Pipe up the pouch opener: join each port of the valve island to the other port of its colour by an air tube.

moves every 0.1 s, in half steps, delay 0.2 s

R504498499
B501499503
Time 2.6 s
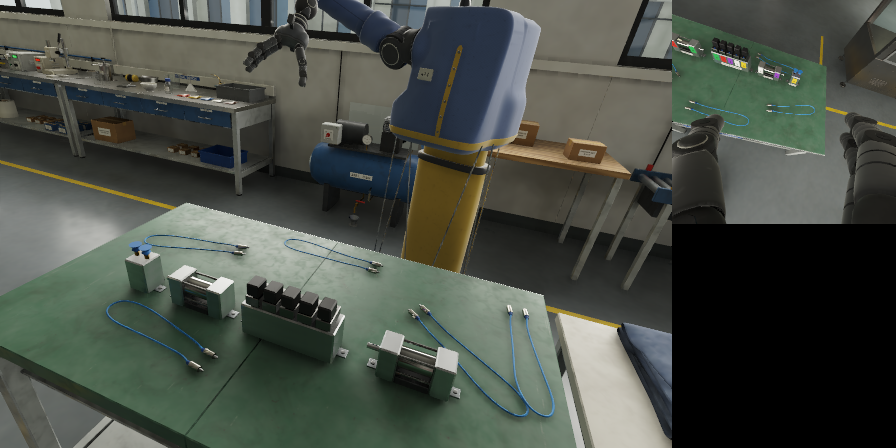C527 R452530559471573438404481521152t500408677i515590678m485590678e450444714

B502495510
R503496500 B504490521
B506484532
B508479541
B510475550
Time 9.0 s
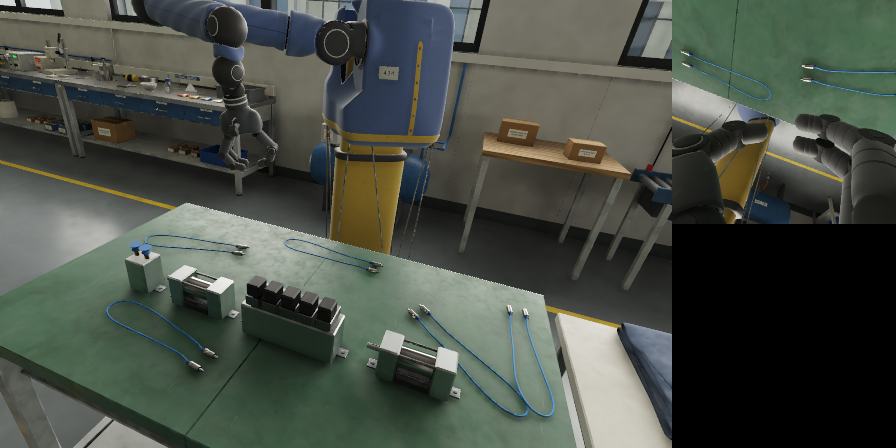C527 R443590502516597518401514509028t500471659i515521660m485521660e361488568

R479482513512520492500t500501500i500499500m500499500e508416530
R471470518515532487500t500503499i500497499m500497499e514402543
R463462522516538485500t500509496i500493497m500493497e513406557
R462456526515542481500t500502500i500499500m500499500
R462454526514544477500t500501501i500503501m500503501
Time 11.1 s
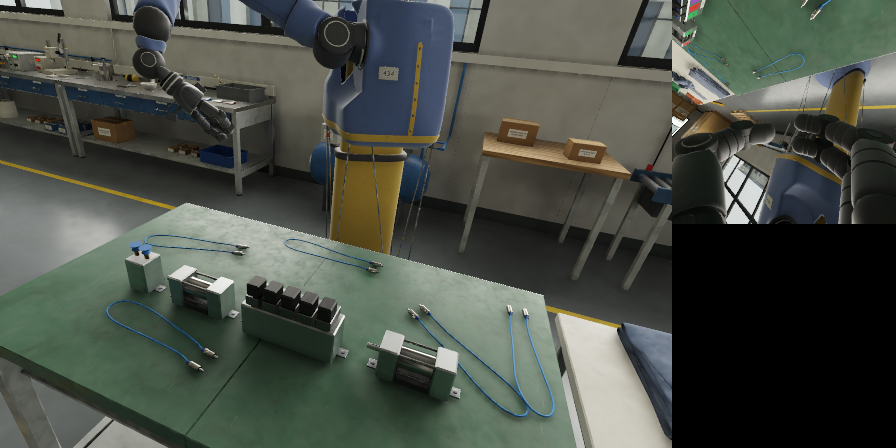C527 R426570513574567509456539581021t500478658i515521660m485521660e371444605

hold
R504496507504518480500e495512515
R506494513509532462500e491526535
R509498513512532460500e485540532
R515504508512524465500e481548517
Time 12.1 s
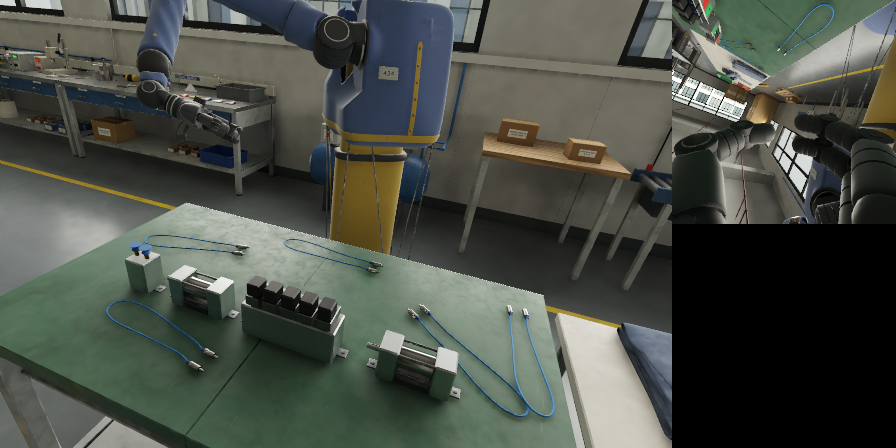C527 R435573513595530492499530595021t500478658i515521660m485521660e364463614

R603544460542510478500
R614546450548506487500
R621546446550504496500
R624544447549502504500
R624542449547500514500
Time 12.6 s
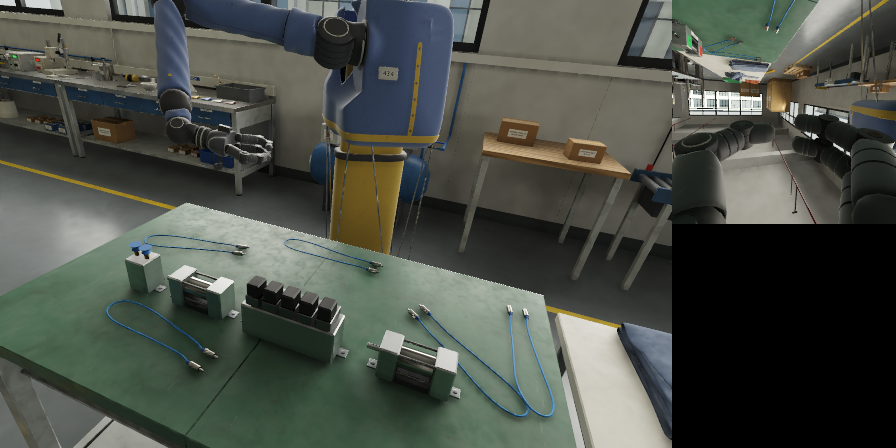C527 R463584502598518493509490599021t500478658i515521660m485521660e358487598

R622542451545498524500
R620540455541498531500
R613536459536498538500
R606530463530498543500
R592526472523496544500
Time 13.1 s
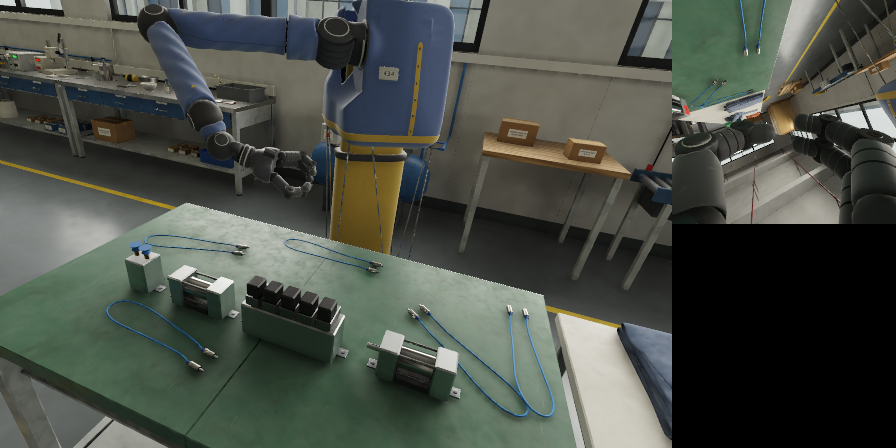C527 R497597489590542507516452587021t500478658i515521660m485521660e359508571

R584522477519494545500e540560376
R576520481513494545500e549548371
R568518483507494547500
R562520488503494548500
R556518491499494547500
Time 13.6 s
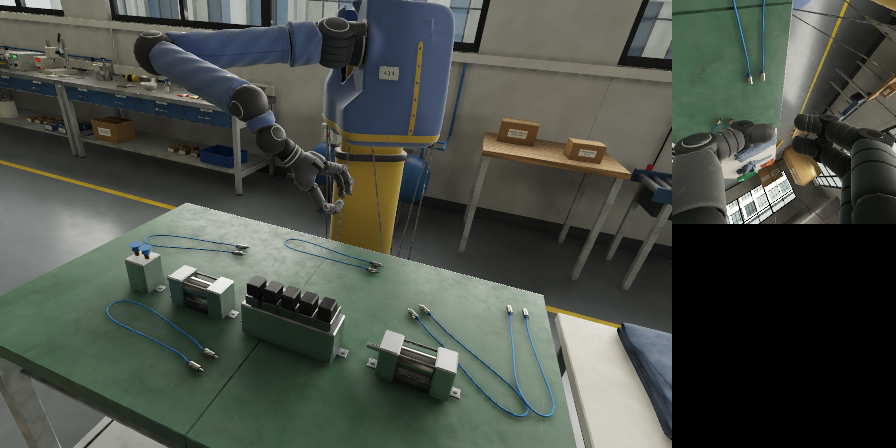C527 R515604484569570517530451582021t500478658i515521660m485521660e371524538

R552518492496494546500
R546518494493492546500
R546518494490490546500e603486366
R543520497486490544500e608466372
R538520498485490543500e614454381
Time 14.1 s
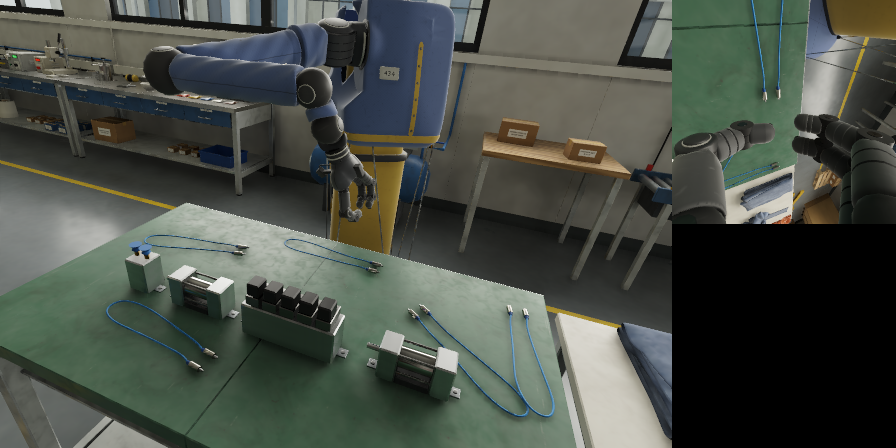C527 R527611481531594514541474587021t500478658i515521660m485521660e395528504

R537520502483488539500e620446391
R531520505484488533500e612446409
R524516506488492526500e592454432
R512508505493496514500e550476466
Re515492490
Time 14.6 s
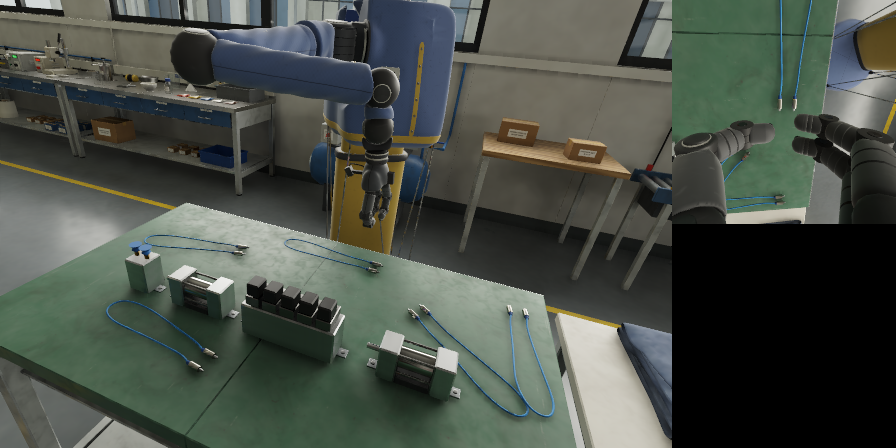C527 R534616480503600502538498592021t500478658i515521660m485521660e425515478

hold
hold
R504498504
hold
hold
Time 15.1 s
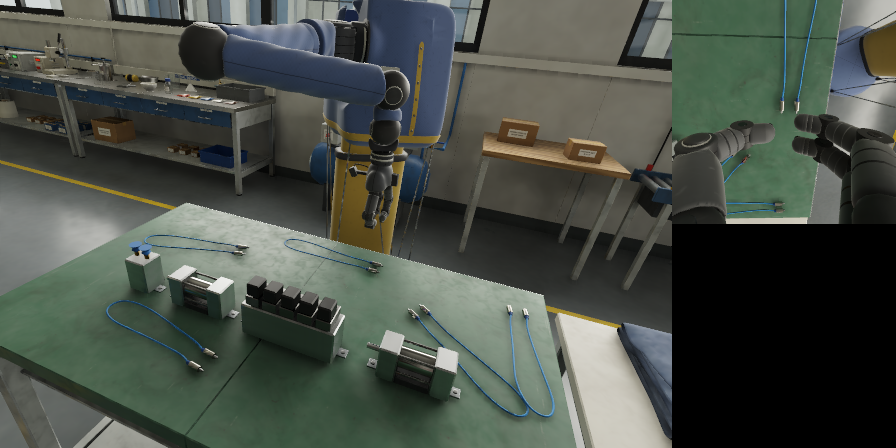C527 R534616480502600501538498593021t500478658i515521660m485521660e427514477

R504498504
hold
hold
R503524500503500500500e501490499
R504554499506498500500e507476493
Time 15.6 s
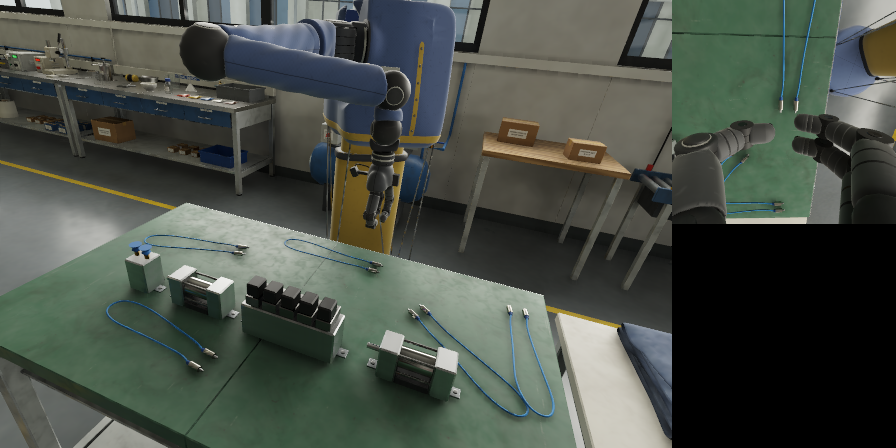C527 R534617480502600501538498593021t500478658i515521660m485521660e428514477

R507582496509498498500e519474488
R509596495512498495500e516496491
R506588495510498496500e512526495
R503566497507498496500e501536501
R503534500e496524504
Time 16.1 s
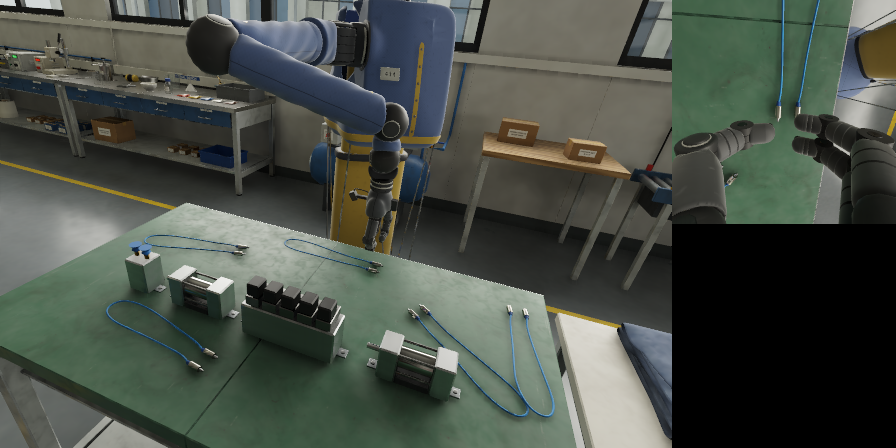C527 R536637479503599510536490593021t500478658i515521660m485521660e433512473

R503510503e496514504
hold
hold
hold
hold
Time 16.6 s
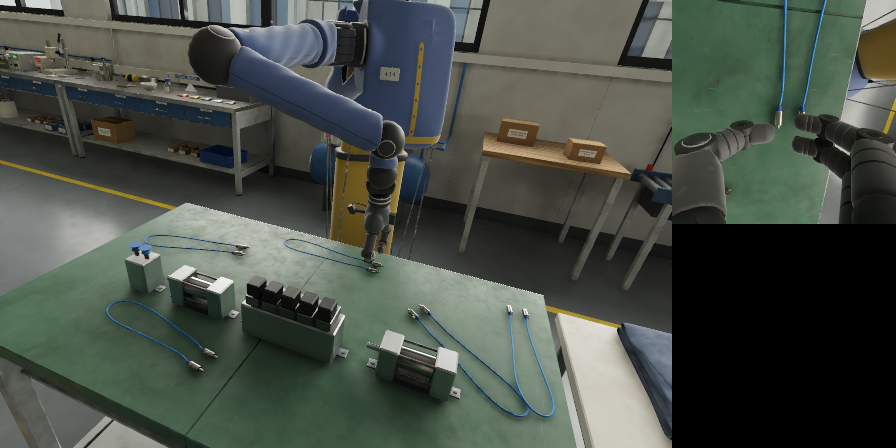C527 R536642479504599511535488593021t500478658i515521660m485521660e433515474

R499498501
R497498500
hold
R501496501
hold
hold
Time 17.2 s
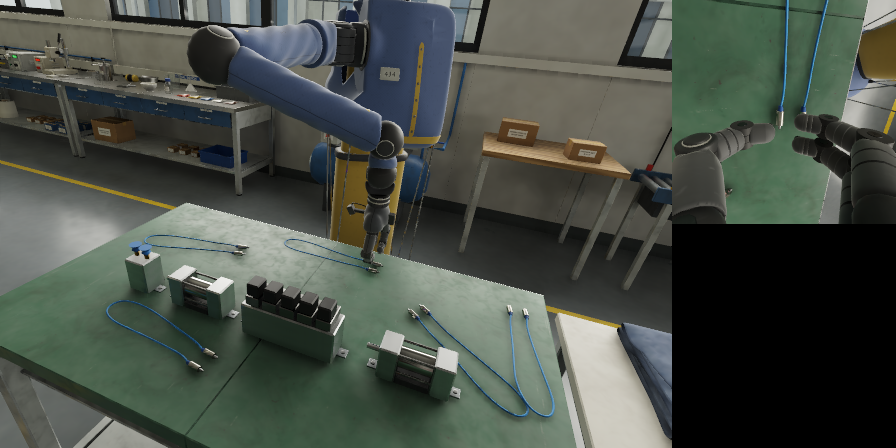C527 R536642479504599511535488593021t500478658i515521660m485521660e433515474

R498512504
R495530507
R493548507500504500500
R494556505
R496548504
R500534506
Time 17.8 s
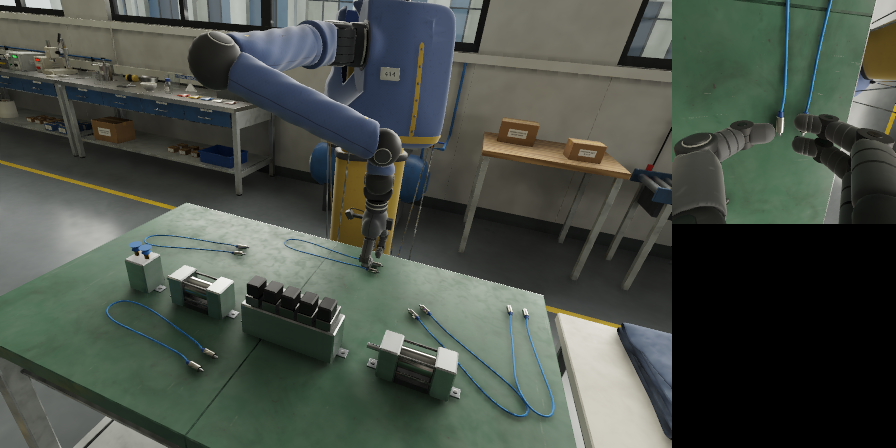C527 R534650479504599512537488592021t500478658i515521660m485521660e432521475

R503520503499502501500
R503510503e504504499
R501502501
Rt500499501
hold
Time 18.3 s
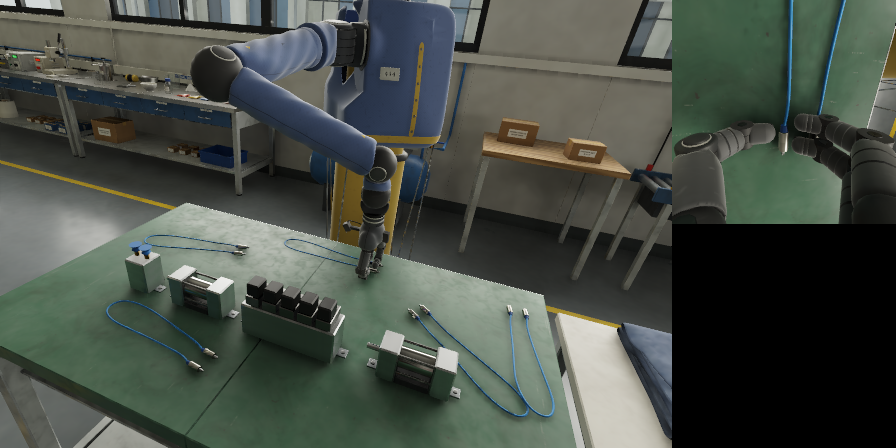C527 R534657480504599511538488592020t500478658i515521660m485521659e433524475

Rm500501501
hold
Rt500504501i500495500m500496501
hold
Ri500495500m500496501
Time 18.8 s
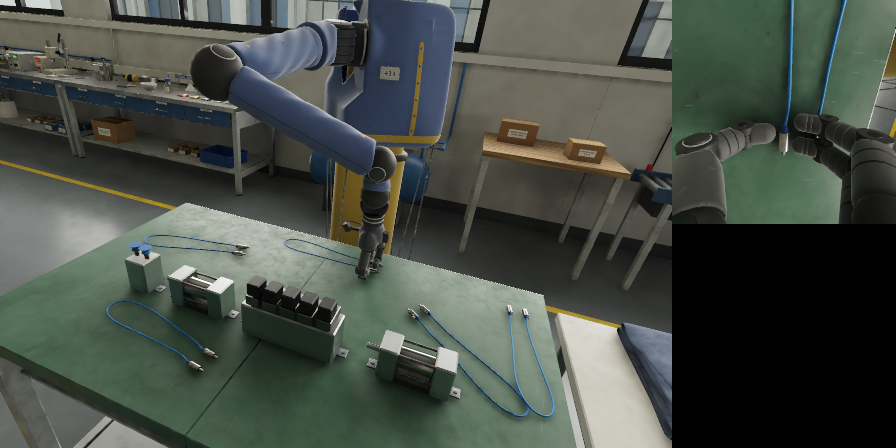C527 R534657479504599511538488592020t500479658i515521660m485520659e433524475

Rt500503500i500495500m500495500
Rt500503500i500495500m500495500
R502502506i500495500m500495500
Rt500500501i500495500m500495500
Rt500498500i500495500m500501500
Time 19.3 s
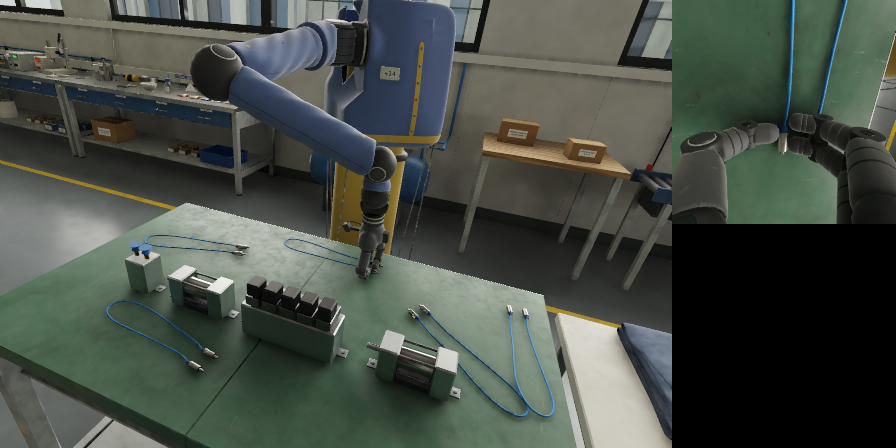C527 R534657479504599511538488592008t500483658i515513660m485514660e433524475

Ri500495500
Ri500494499
Ri500494500
Ri500494500
Rt500504499i500498498m500498499
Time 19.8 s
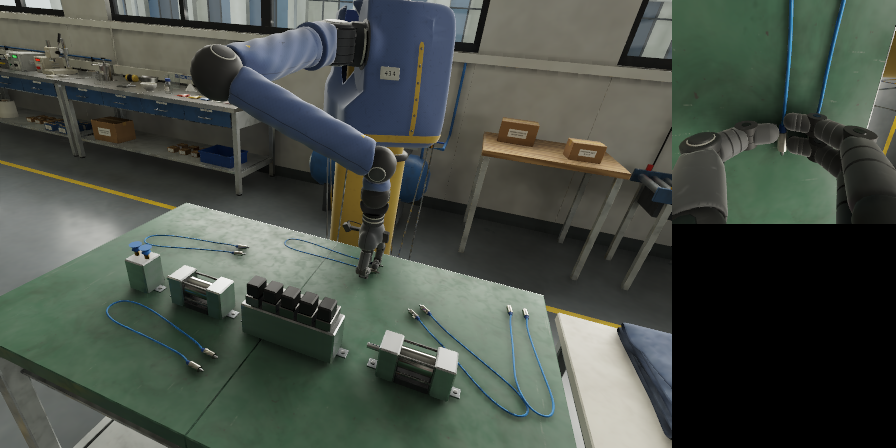C527 R534657480505599511538488592006t500482658i515507660m485514659e433524475

R501496501t500505499i500498497m500497499
R501490501t500506498i500498497m500496499
R500476503t500504499m500497499
R497458500499502501500t500504499m500496499
R484436490494516502500t500504498i500496498
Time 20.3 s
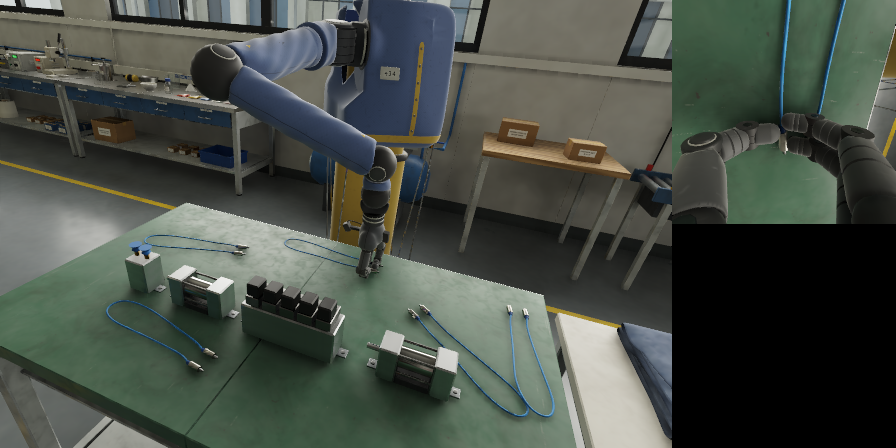C527 R534656479504599511538488592004t500484658i515506660m485514660e433523475

R466422479486534505500t500505498m500495498e455454521
R443430465476550506500i500495497e438454533
R429448456471564504500t500506497m500494497e428466542
R420468448475572498500t500507497i500494497e424482553
R418482447480576496500m500493497
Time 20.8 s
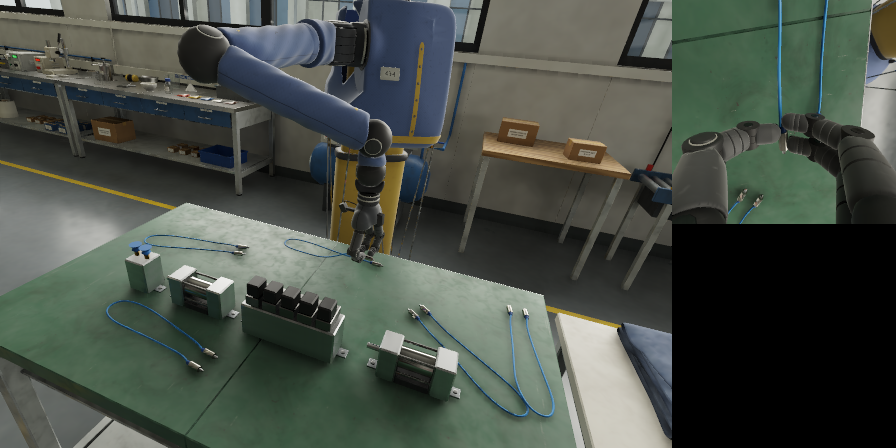C527 R524640473503600497562501578003t500485658i515506660m485514660e420513481

R417494445489578494500t500507496i500493496
R417498443495580491500t500508496m500492497
R416506441503578492500i500492495m500492496e452502545
R417510440510574494500t500509495e467500532
R428518430514568495500t500510495i500491495m500491495e489506512
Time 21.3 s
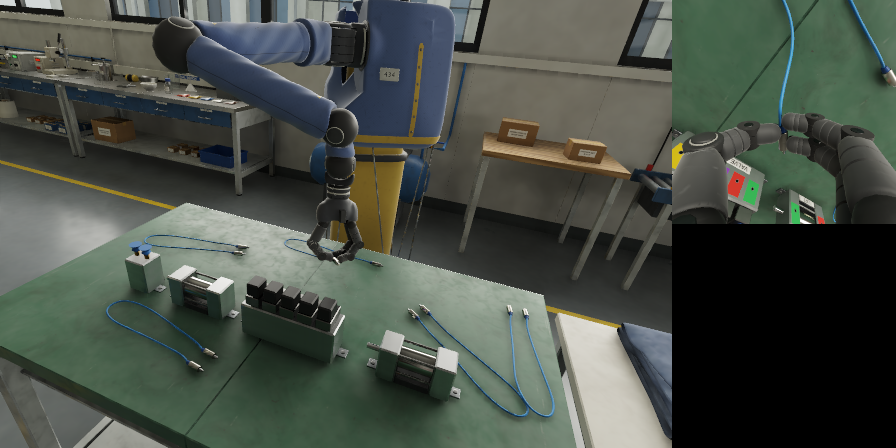C527 R500638455501599485599501511003t500485658i515506660m485513661e403513494

R439526428516558497500
R459524435510538499500t500511494i500490495m500490495
R476520452504520502500i500490494
R492510475499508501500i500489494
Rt500512493m500489494
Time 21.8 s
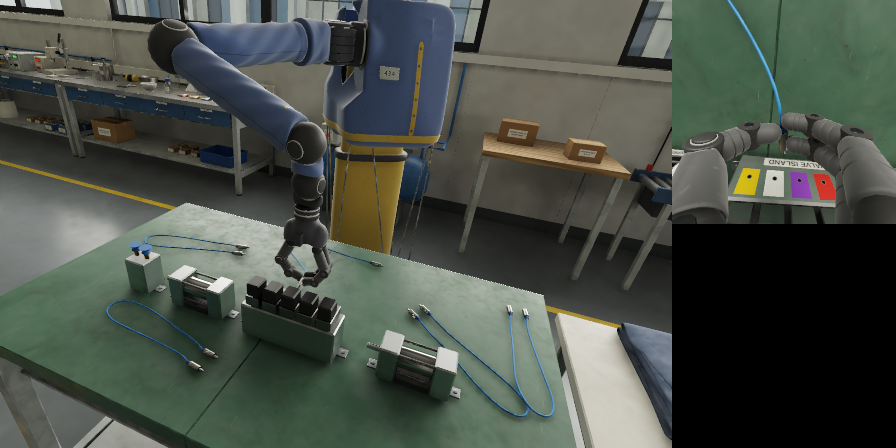C527 R486644439499600496595500468002t500485659i515506661m485513661e404515494

R503494503499500501500t500513493i500489493
Rt500513492i500488493m500488494
Rt500514492
Ri500488492m500487493
R500498497
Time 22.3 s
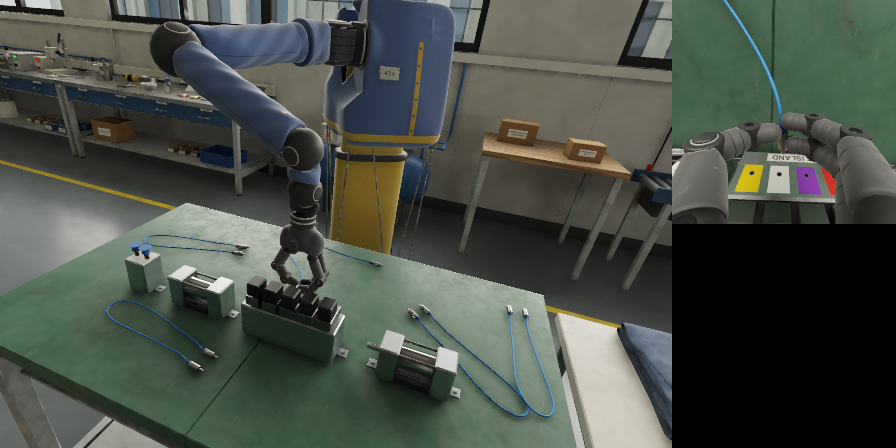C527 R486644437498600496594501466001t500485659i515506661m485513661e404515494

R495498488500502500500t500515491i500487492m500486493
R490500480501504499500
R488502471503506497500t500516490i500486491m500486492
R488504471503504497500
R490500477501502499500t500517489i500485491m500485492
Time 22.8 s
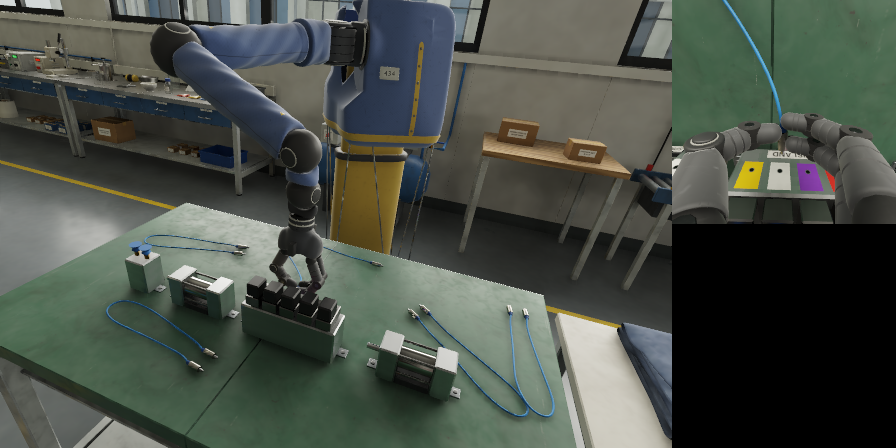C527 R484645433499600497593500463001t500486659i515505661m485513661e405516493

R493498483
R495496486t500518488i500485490m500484491
R495496486e506498495
R497496487e506498495
R495496486e506502495
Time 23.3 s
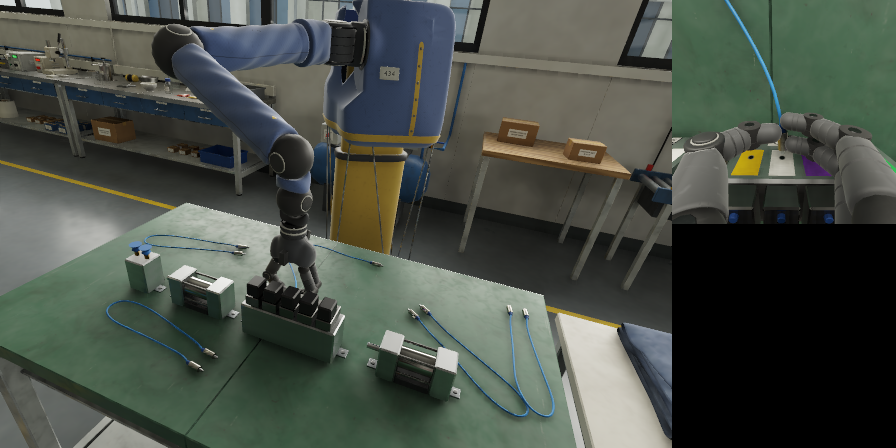C527 R482646427500600499593500462001t500486659i515505661m485512661e406516492

R493498483t500520486i500483488m500483490e506502495
R491498481
R491498478t500521486
R493498480i500482488m500482490
Rt500522485m500482489
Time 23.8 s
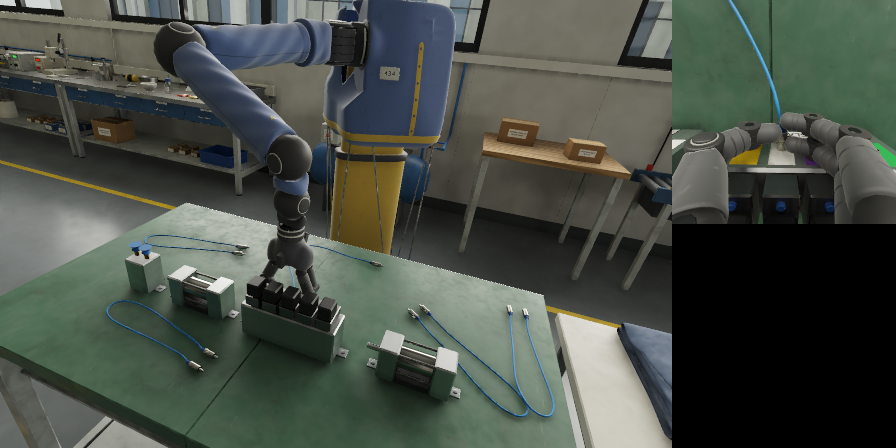C527 R481646425499600498593500463000t500486659i515505661m485512660e407515491

R494498484i500482487
R496498490
R498498494t500523484i500481487m500481489
hold
Rt500524483i500481486m500480488
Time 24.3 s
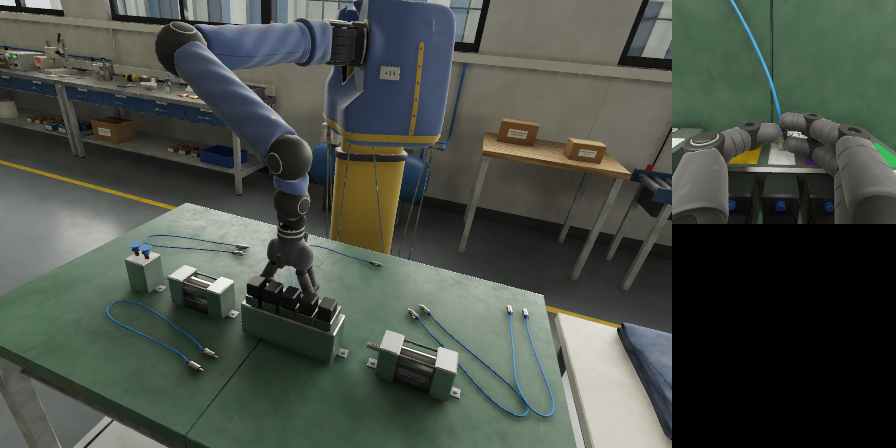C527 R481646425499600498593500463000t500486659i515504661m485512660e407515491

hold
Ri500480486
R499498496t500521485i500484488m500483489
R501498499t500509493i500498494m500494495
R501498501t500496500i500512499m500505499
R501498501501502499500t500492501i500516500m500509500
Rt500490501i500516500m500510501
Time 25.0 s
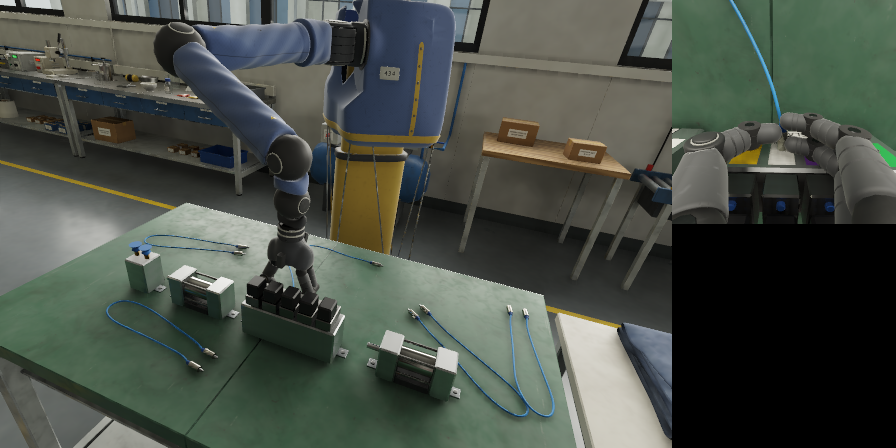C527 R481646425499600498593500463003t500485658i515508660m485513659e407515491

R503494500t500491501i500509500m500510501
R504488502t500497500i500503500m500508501
R503484503t500501499
R506472513
R511458528
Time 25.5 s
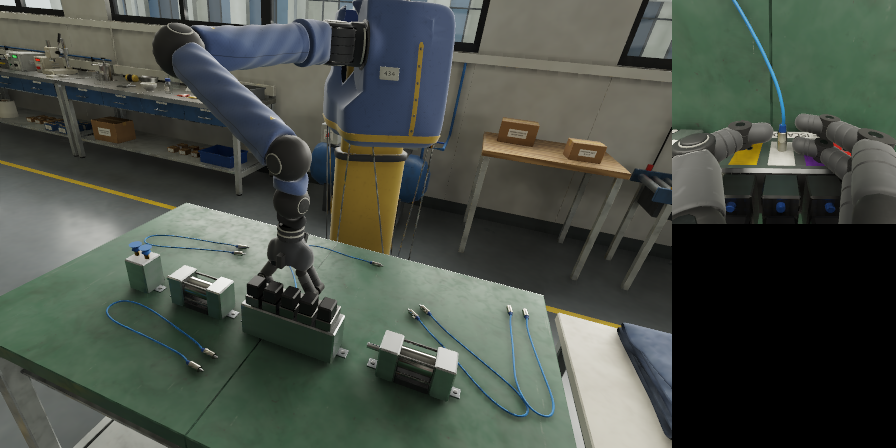C527 R481645425500600498593500463025t500476659i515522660m485524660e406515491

R528454556496492501500m500498500
R546460582486476502500m500497500e472480525
R564472593476460506500m500496500
R571486589467448508500
R579494580468440509500
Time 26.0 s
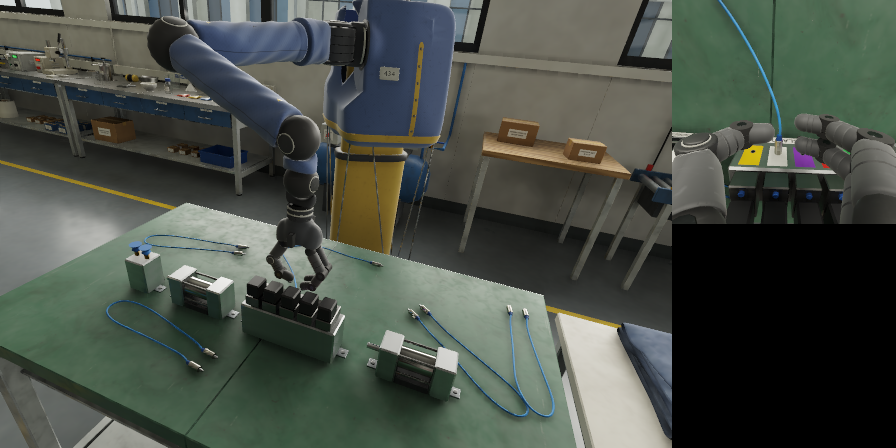C527 R488636438499600491596498474022t500477658i515521660m485523660e401511496

R578500576478436511500
R581500573491432514500e531506472
R581500570502430514500e543498462
R578498567512430513500
R578500567519430512500
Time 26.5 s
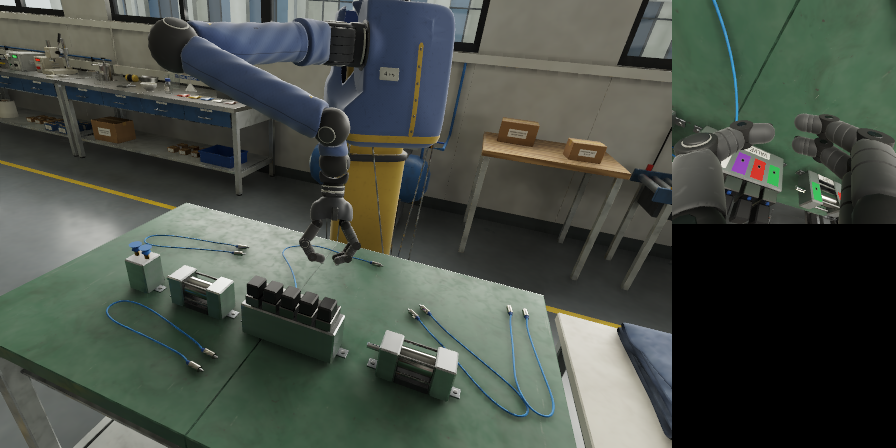C527 R510635460503596472592508537021t500477658i515521660m485521660e407512491

R578502567526432509500
R580504566535434506500e567500452
R577510563535440504500e572500452
R577516563534448499500
R566518556524462497500
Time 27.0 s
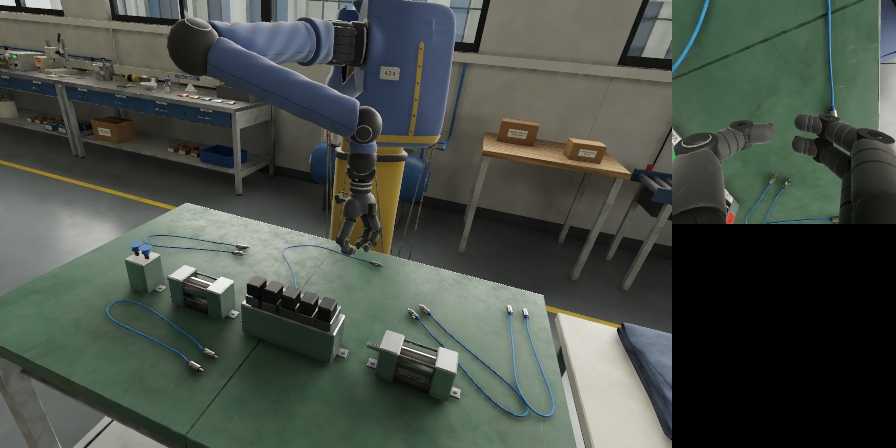C527 R527637476504600495557502582021t500477658i515521660m485521660e426512478

R551516546513478497500
R531510529504490499500
R515504514
hold
R501498501501500499500
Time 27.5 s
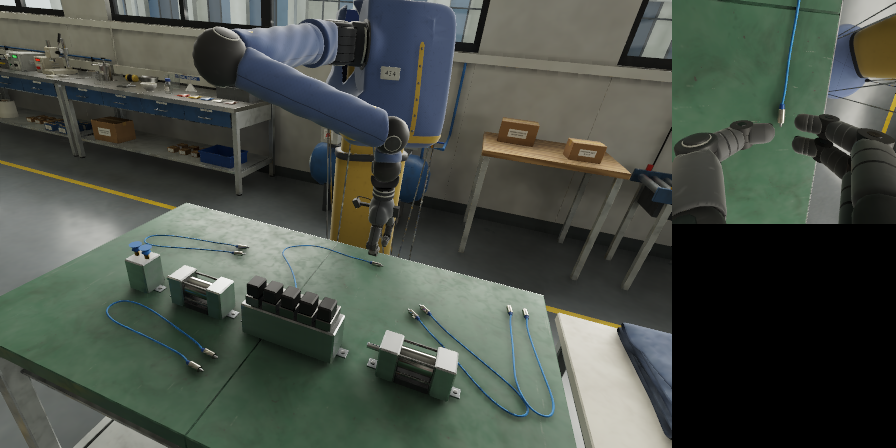C527 R540641488504599511535489593021t500477658i515521660m485521660e437516472

hold
hold
R501500504
R497514505
R493530507499502501500
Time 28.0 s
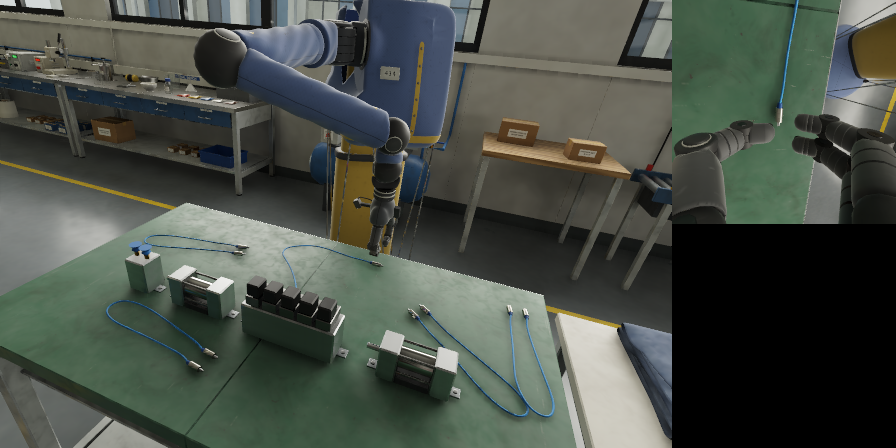C527 R540641488505599511535488593021t500477658i515521660m485521660e437517472

R490548506499506501500
R490558506500506500500e490536509
R491552505500504500500e495530507
R497536503
R503522503
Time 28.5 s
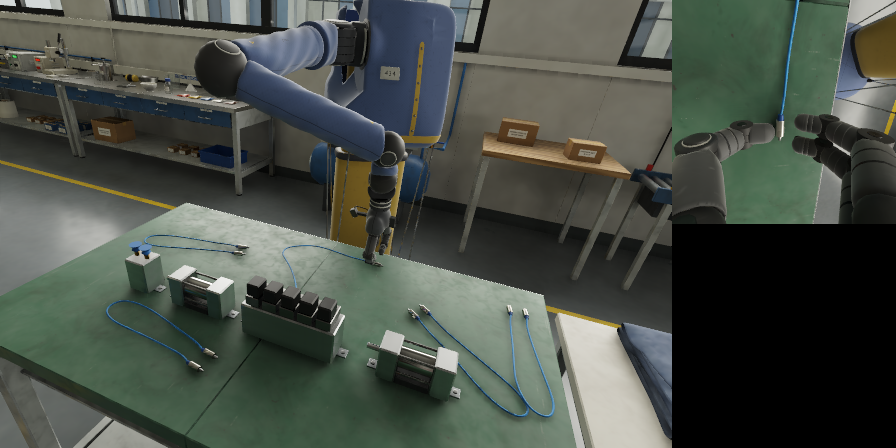C527 R538654489504599511538488592021t500477658i515521660m485521660e436524473

R503512503
Rt500500501
hold
Rt500499502
hold
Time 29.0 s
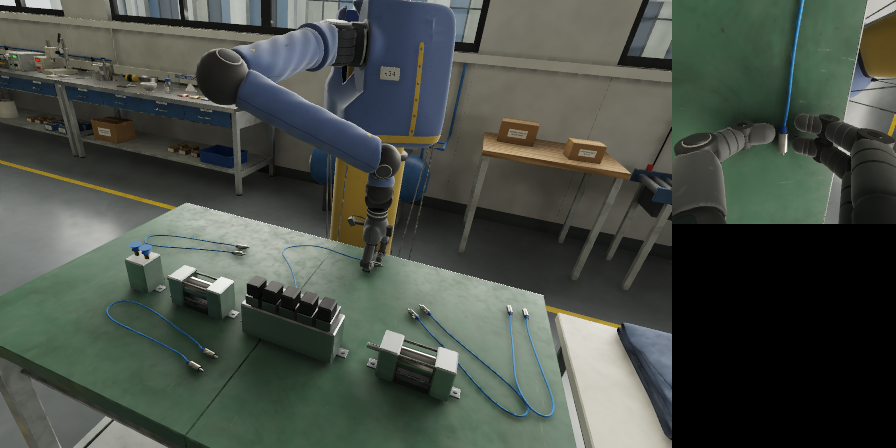C527 R538657489504599511538489592021t500478657i515521660m485521660e436526473

Rt500502502i500496500m500496500
Rt500503501i500495500m500495500
Rt500503501i500495500m500495500
Rt500503501i500495500m500495500
Rt500503501i500495500m500495500
Rt500503501i500495500m500495500
Rt500503501i500495500m500495500
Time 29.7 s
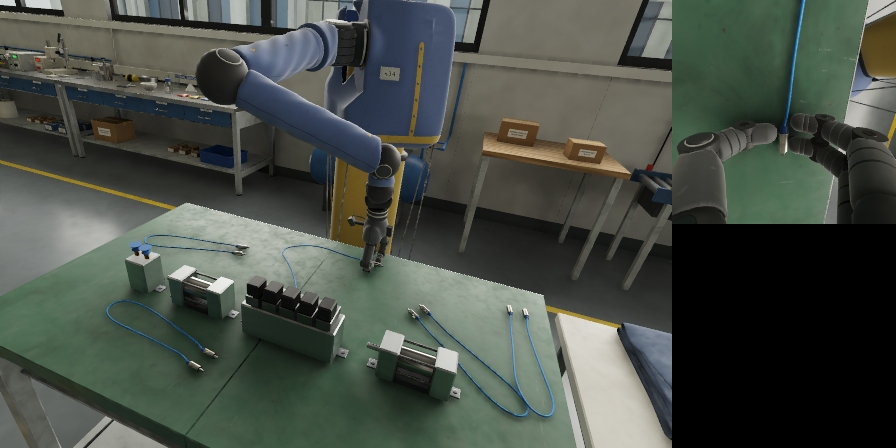C527 R537657489504599510538489592012t500481658i515516660m485515660e436526473

Rt500499501i500495500m500500499
Ri500495500
Ri500495500
Ri500494500
Ri500494499
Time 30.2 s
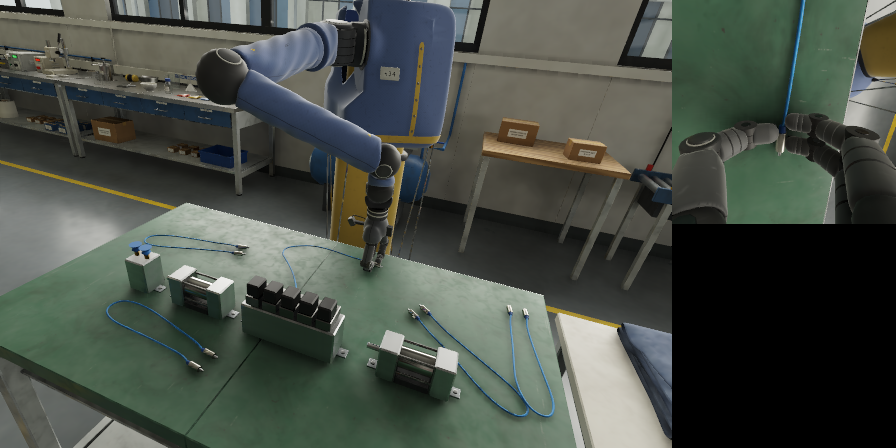C527 R538657489504599511538489592007t500482658i515509660m485513660e436526473

Rt500505499i500496498m500496499
Rt500514494i500490493m500489495
Rt500522487i500484488m500482490
Rt500523485i500482487m500480488
Rt500522486
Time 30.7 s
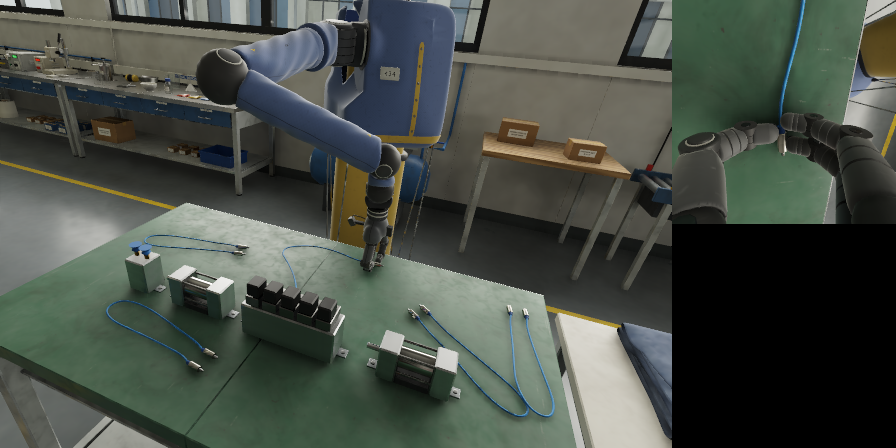C527 R538657489504599511538488592001t500485657i515504659m485513659e436526473

R501496501m500480489
R501488501t500522486
R501476501t500521486i500484489
R499460501500502500500t500518489i500486491m500482491
R482440497497510503500t500516490i500488492m500484492
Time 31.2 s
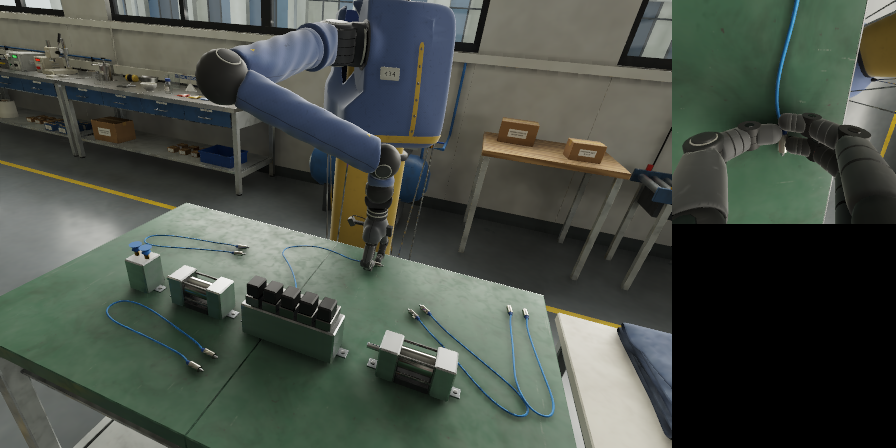C527 R538656489505599511538488592000t500486657i515503659m485513660e436525473

R461424492493520504500e453446520
R432428483486532505500t500518489i500486491m500483491
R405444477480542504500t500520487i500484490m500481490
R390466472477550504500t500522485i500483488m500479488
R387482469476556503500t500523483i500481487m500478487e398486577
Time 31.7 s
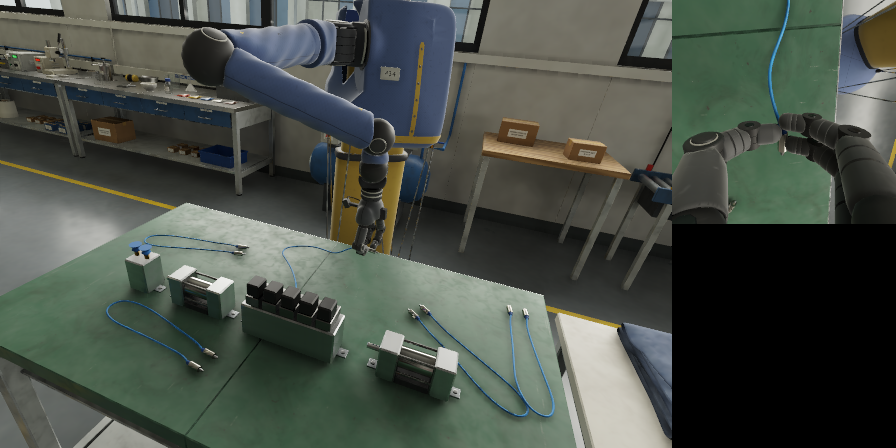C527 R526640485504600502554496584000t500486658i515503660m485512660e420514481

R387492469482560500500t500524483e406490584
R390496469486560499500e408496587
R390498469489562496500m500478487e414498592
R389496468490562495500e419496596
R387498469496560496500e428496591
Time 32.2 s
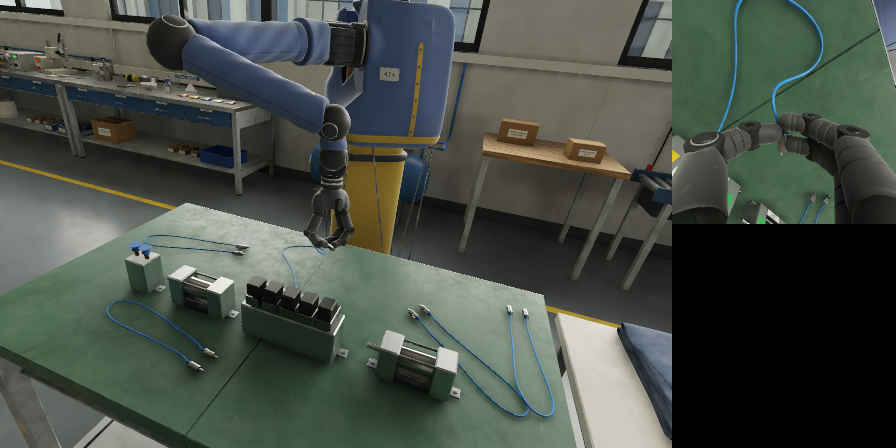C527 R496637476500599484589507545000t500486659i515503660m485512661e395511502

R387498466500560494500t500523484i500482487m500478487
R386502465507558493500t500520487i500484489m500481489
R388508461513554494500t500518489i500486491m500483491
R400518450514546495500t500518488e478500533
R417526440513538497500i500486490e496498504
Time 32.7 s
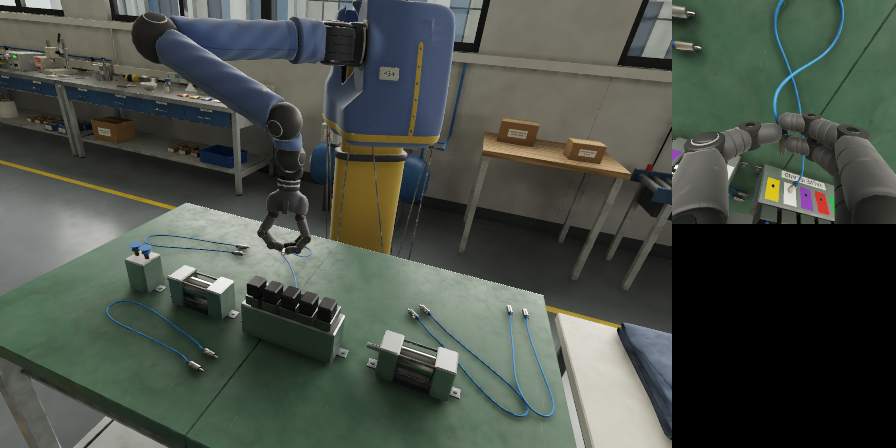C527 R466638466497599487600502491000t500486659i515503661m485512661e379511523

R445526441509526498500
R470520451504514499500t500519487i500485489m500482490
R490508474500506500500t500521485i500483488m500480488
R498500494
Rt500519487i500485489m500482489
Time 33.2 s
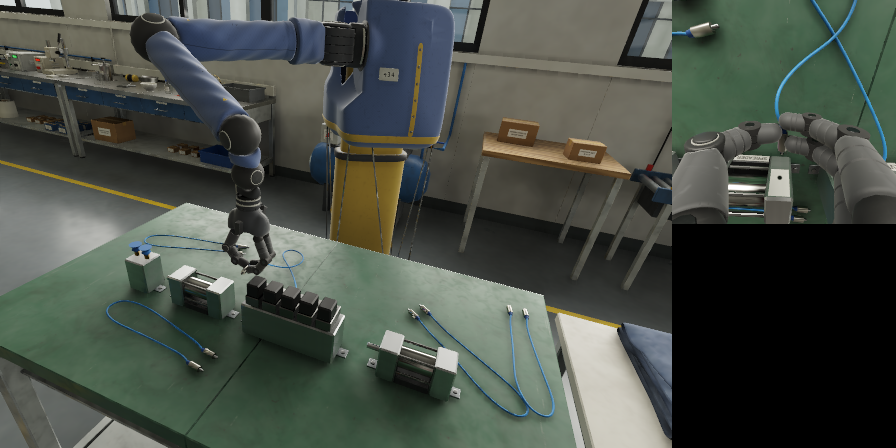C527 R450644451499600497594500466000t500486659i515503661m485512661e380511521

Rt500518488i500486490m500483490
hold
hold
R504498502
hold
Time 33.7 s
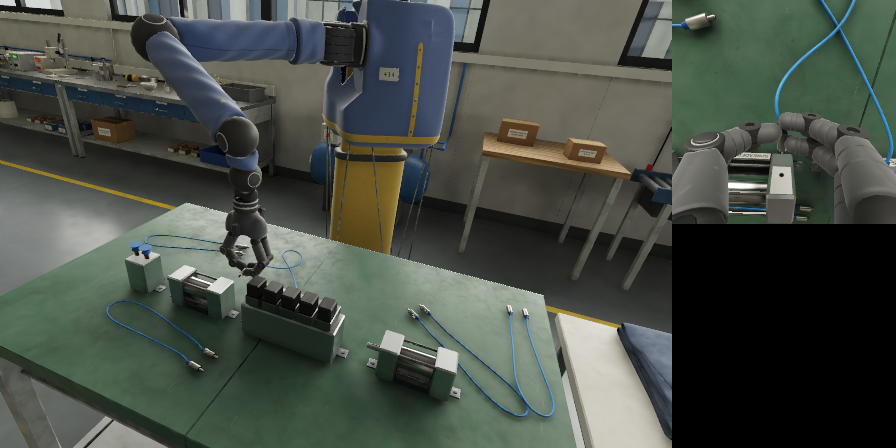C527 R449644451498600496594500465000t500486659i515503661m485512661e380511521

hold
R501496501
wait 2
R499498493
R495498483501502499500
R493500474506504498500
